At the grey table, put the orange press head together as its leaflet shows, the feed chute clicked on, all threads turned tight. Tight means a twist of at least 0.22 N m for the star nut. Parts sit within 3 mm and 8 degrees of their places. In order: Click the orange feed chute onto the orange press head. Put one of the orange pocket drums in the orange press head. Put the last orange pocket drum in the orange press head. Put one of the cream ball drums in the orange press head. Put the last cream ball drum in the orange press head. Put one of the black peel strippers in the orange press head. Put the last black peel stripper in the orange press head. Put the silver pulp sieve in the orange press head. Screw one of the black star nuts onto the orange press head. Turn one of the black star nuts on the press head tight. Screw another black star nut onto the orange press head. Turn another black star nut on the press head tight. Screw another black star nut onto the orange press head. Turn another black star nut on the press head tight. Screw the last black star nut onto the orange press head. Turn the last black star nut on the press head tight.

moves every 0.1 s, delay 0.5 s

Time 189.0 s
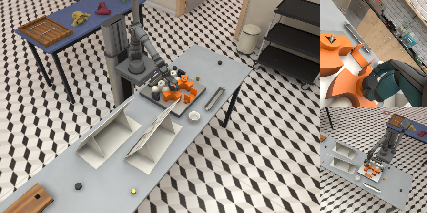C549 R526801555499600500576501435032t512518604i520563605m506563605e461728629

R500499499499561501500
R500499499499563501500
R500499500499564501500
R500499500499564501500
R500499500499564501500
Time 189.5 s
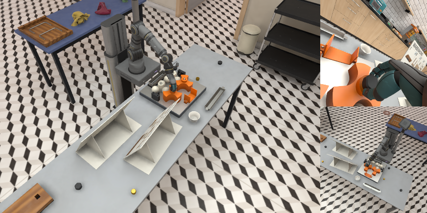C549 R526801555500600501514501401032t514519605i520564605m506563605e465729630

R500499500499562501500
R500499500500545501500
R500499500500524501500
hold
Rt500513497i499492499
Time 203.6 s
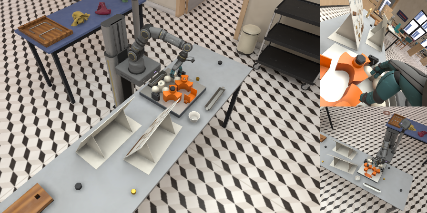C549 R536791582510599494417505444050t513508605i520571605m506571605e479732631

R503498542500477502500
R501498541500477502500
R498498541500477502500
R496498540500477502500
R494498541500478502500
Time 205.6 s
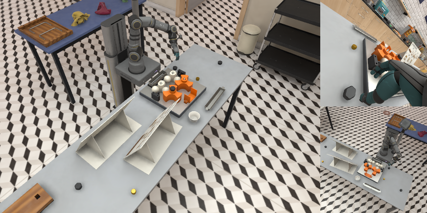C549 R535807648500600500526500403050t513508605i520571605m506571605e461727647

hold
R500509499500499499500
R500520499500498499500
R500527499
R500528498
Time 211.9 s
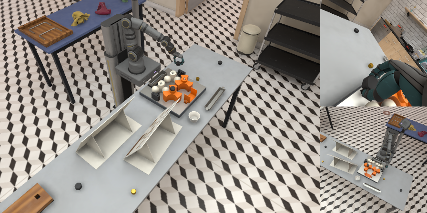C549 R540802626500600499598500481032t513516605i520560606m505561605e445727651

R511488455500464499500
R510488454499466499500
R508489456499471499500
R506491461499475499500
R505492465500479500500
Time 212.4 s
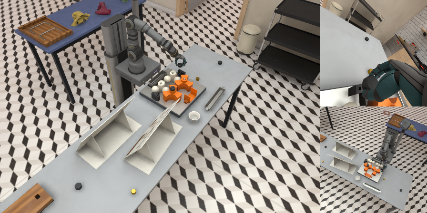C549 R543798615500600499598500520032t513516605i520560606m505561605e456726644

R505493469500483500500
R504493474500487500500
R503494478500489500500
R501495482500491500500
R501497486500493500500t500512497i499494498
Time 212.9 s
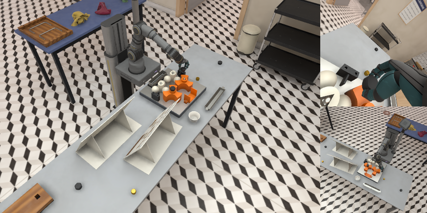C549 R548793595502600499576499565032t513516605i520560606m505561605e471731627

R501497490500495499500t500510498m500495498
R501498493i499495499
hold
R500499498500499500500t501511498m500495499
hold
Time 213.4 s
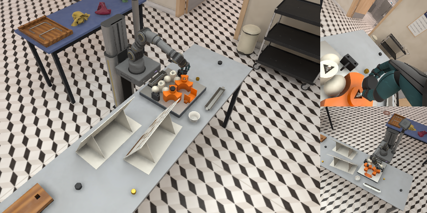C549 R549791586502600499565499576032t513516605i520560606m505561605e478736618

hold
hold
R499501500
R499503500
R499505499500501501500
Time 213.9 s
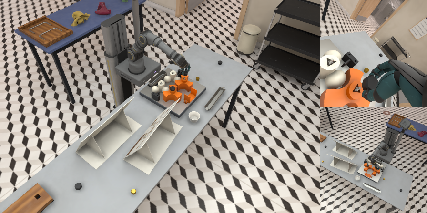C549 R549790584503600499562499579032t513516604i520560605m505561605e479738616

R500506499
R500506499501501501500
R500506500
R499506500
R499506500501500501500
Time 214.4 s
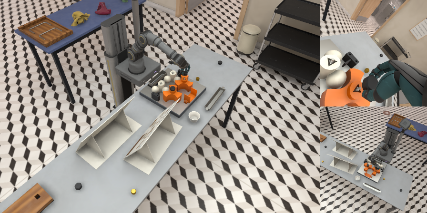C549 R549791584503600499562499579032t513516604i520560605m505561605e479737617

R499506499
R499506499
R500506499501501501500
R500506500
R500506500
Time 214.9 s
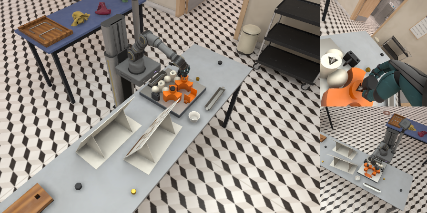C549 R549794584501600500562499578032t513516604i520560605m505561605e479738616

R499506500501500500500
R499506499
R500506499
R500505499
R500505500
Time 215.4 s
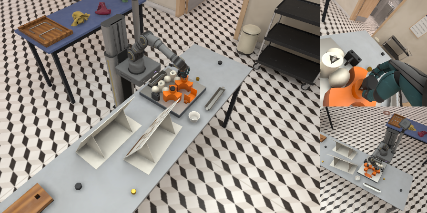C549 R549797584500600501563499578032t513516604i520560605m505561605e480739615

R500506500
R500506500
R500505500
hold
hold
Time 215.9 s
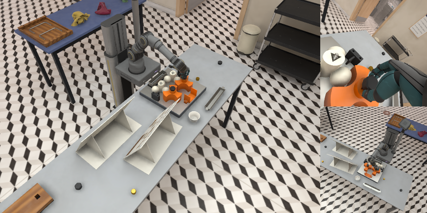C549 R549799584500600502563498578032t513516604i520560605m505561605e480739615

R500501500499499500500t501513498i499493499m500493498
R501501499498502501500t501515497i499493498
R501501500498521501500
R501501499499544501500m500493498
R500501499499560500500
R500501499500565500500
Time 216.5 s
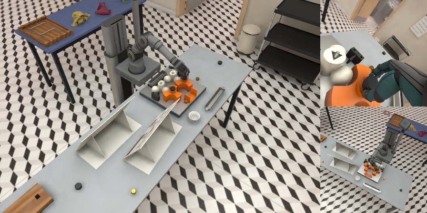C549 R549801584500600502563498578032t512516604i520560605m505561605e480739615

R499501499500564500500
R499501499500561500500
R499501499499556500500
R499501499499550500500t503514498i498492499m500491498
R499501499499545500500
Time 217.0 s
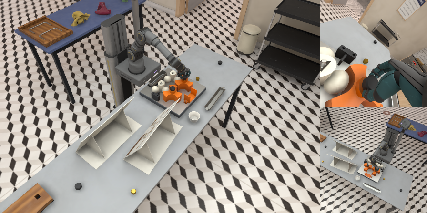C549 R549801584499600500593501537032t512516604i520559605m506561605e472731626

R499501499500544500500
R499501500500545500500
R499501499500548500500
R499501499499553501500
R499501499499560501500
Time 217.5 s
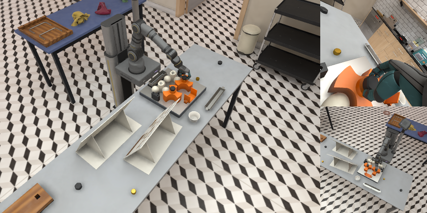C549 R549801584499600501588501453032t512517604i520561605m506562605e464727637

R499501499499565502500
R499501499499568502500e553521498
R499501499500568502500
R499501500500568501500
R499501500500567501500
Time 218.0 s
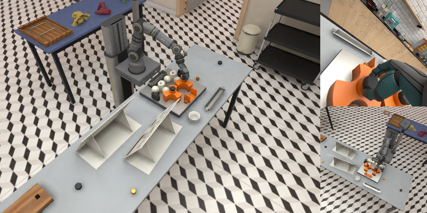C549 R549801584501600501535501406032t513518605i520561606m506562605e471729638

R499501501500566501500
R499501501501549502500t499514497i499492498
R499501501501527501500
hold
hold
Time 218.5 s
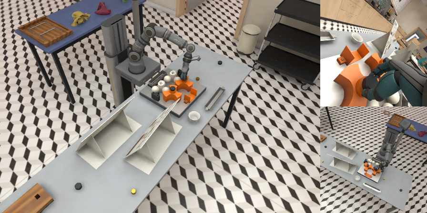C549 R549801584502600500438501421032t514517605i520560606m506561605e494740635

hold
R500499500500500500500
hold
hold
hold
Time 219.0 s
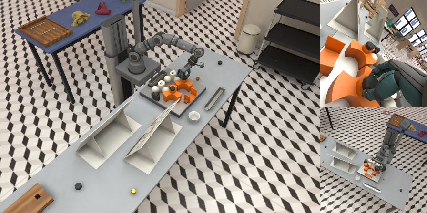C549 R549801584501600499407501464032t513516605i520560605m506561605e502749630

R500500500500500500500
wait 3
R499500501501500501500t501512498i499494499m500494498
R499501502t500504499i500498499m500498499
Rt500499500i500501500m500501500
Ri500501500m500501500
Rt499498500i499502500m500502500
R500500500501497500500t499498500i499502500m500502500
R500500499500478500500t499495500i499505500m500505500
R500500499500457500500t500496500i500506500
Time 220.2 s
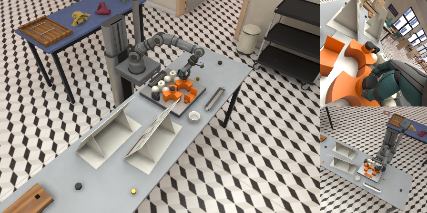C549 R549801584500600499407500464035t514515605i521562605m506562605e502749630

R499499500499440501500t500498500i500504500m499503500
R499498500499434501500
R499499500499433501500
R499499500499433500500
R499499500499433500500
R499499500499434500500
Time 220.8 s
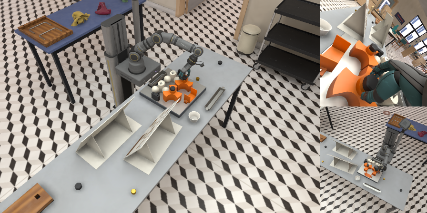C549 R549801584501600500422500438044t513510605i520567605m506567605e495741635

R499499500499440500500t500501500
R499500500500446500500
R500499499500451500500
R500499498500455500500
R500498497499458499500
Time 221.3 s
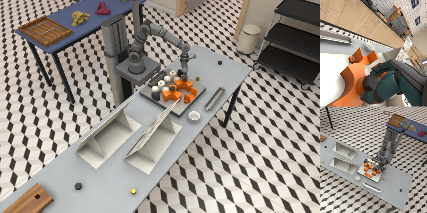C549 R549801584500600499512499401045t513510605i520568605m505568605e472729638

R499499497499459499500
R499499497499456500500
R501499499500451500500
R502499499500446500500
R502499499500440499500
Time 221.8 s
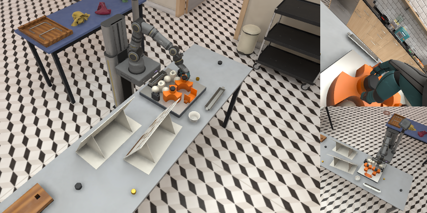C549 R549802585500600499583500444044t513511605i520568605m505568605e464727638

R501499499500436499500
R500500499500433500500
R499500500500433501500
R499501499500433501500
R499501499500433501500
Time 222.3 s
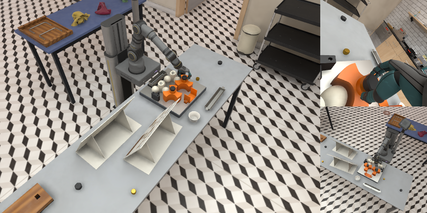C549 R549801584501600498599500515044t513511605i520568605m505568605e470730630

R499501499500433501500
R499501500500443502500t500505500i500495500m500495500
R499501500500465502500t500511500i500489500m500489500
R499500500499485501500t500506500i500493500m500494500
Rt500505499i500499500m500499500
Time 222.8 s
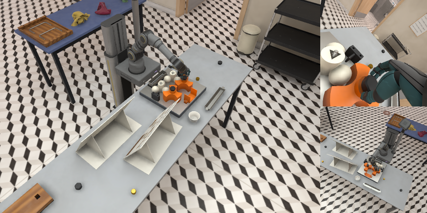C549 R549801584503600499539500592044t513511605i520568605m505568605e485743613

R499500500500509500500t500510498i499498499m500499499
R499500499501531500500t501514497i499496499m500496498
R499499500501551500500i499495499
R499499500501563500500t502515497i500493499m500493498e465456527
R500499501501566499500t502514497
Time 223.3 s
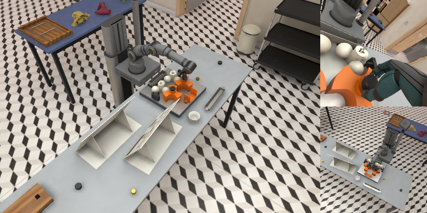C549 R549801584502600499488501599035t513515605i520562606m505562606e494754608

R500499501501567499500
R499499500500567499500
R499499500501567499500
R499499500501565499500
R499499500501561499500
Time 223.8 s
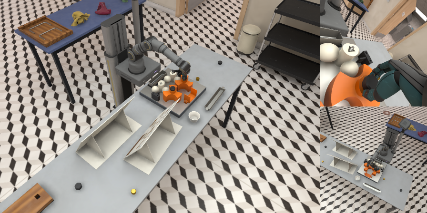C549 R549801584502600499555500584032t512517605i520562605m506562605e482740615

R499499501500556500500
R499499501500550500500t504514497
R500499501500545499500
R500499501500542499500t505512498i498491499m499491498
R501499501500542499500
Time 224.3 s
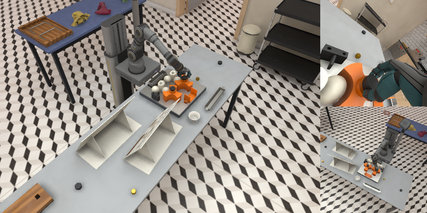C549 R549802584501600498600499509032t511517604i520562605m506562605e468729632

R501499501500544500500
R501499500499547500500
R501499500499553500500
R501499500499559500500
R501499500499564499500t501513497i500491498m500492498
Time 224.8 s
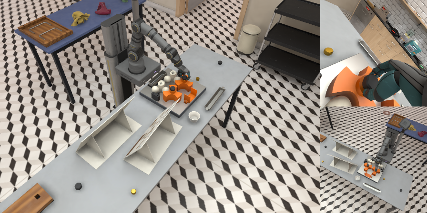C549 R549802584500600499580499440032t513519604i520563606m505563605e464727638

R501499500499567500500
R501499500500567500500
R500499500500567500500
R500499500500567500500
R500499500500566500500
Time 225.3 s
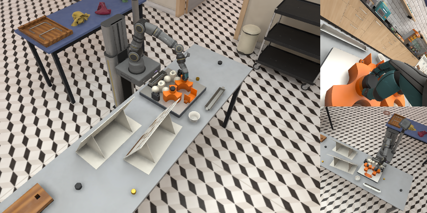C549 R549801584500600500505500400032t514518605i520563606m505562605e476730638

R500499500501549500500
hold
hold
R500499500500502501500
hold
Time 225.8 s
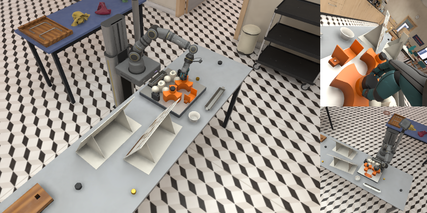C549 R549801584501600500423500436032t513517605i520562605m505562605e498744633

hold
Rt501512498i499494499m500494499
Rt500505499i500497499m500498499
Rt500499500i500501500m500501500
R500499500500501499500i500501500
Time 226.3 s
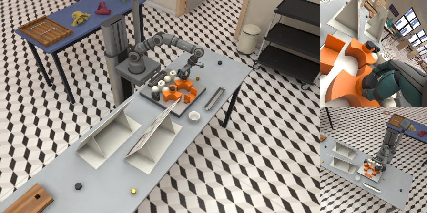C549 R549802584500600500407500464032t513517605i520562605m505562605e502750630

Rt500498500i500501500m500501500
R499499499500497500500t500498500i500502500m500502500
R499499499500478500500t500495500i500504500m500504500
R499499499500456500500m500504500
R499499500500440500500
R499499500500434500500m500501500
R500499500500433500500
R500499500500433499500
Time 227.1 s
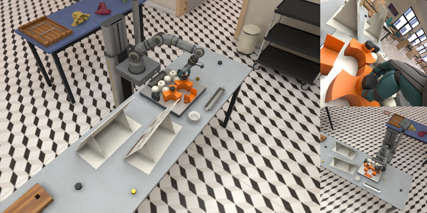C549 R549801584500600500409500458039t513514605i520566605m505565605e501748631

R500499500500433499500
R499500500500435499500
R499500500500440500500
R499500500500445500500
R500499499500450499500
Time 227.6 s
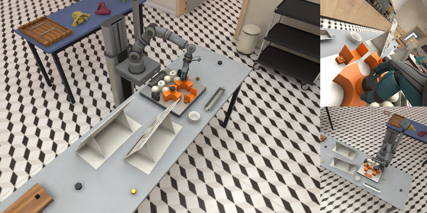C549 R549801584500600501482501402045t513511605i520568605m505568605e481732637

R500499498500453499500
R500499497500456499500
R500499497501456499500
R500498498501452499500
R501499499501448499500
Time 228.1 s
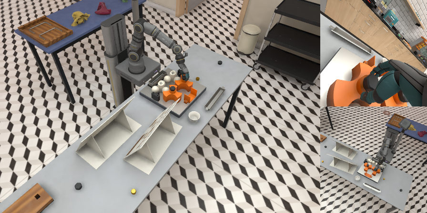C549 R549802585498600501561502420045t513511605i520568605m505568605e466727638

R502498499501442499500
R502499499501437499500
R501499499501434499500
R500500499502433499500
R499500499502433500500
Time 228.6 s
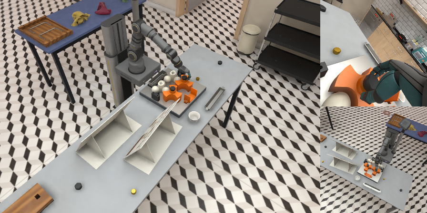C549 R549801584498600500599502486045t513511605i520568605m505568605e467728633

R499501499501433501500
R499501499501433501500
R499501499501435501500t500502500i500498500m500498500
R499500499501452501500t500508500i500493500m500492500
R499500500501474501500t499512500i500488500m500488500
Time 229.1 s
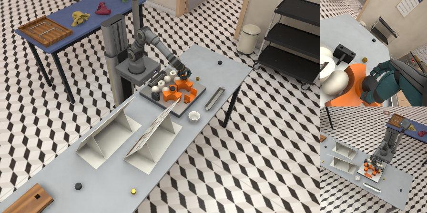C549 R549801584500600499574501568045t513511605i520568605m505568605e480738617

R499500500500491501500t500504499i499498499m500498499
R499500500500499500500t500507498i499499499m500498498
R499500500500517500500t501513497i499497499m500497498
R499499500500540500500m500496499e477468512
R499498501500558500500t501513498i500494499m500494499
